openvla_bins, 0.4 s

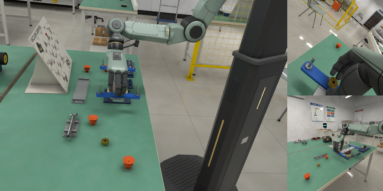R -106 -27 1083, -12 89 44, 18 46 -87, 34, tips 19 30 149, 31 83 150, 8 83 150, -13 48 80. Base. Camera 1432, 11 -87 -48

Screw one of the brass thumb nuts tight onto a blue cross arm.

127 128 128 139 42 80 76 128 128 128 128 128 128 128 128 128 128 128 128 128 128 128
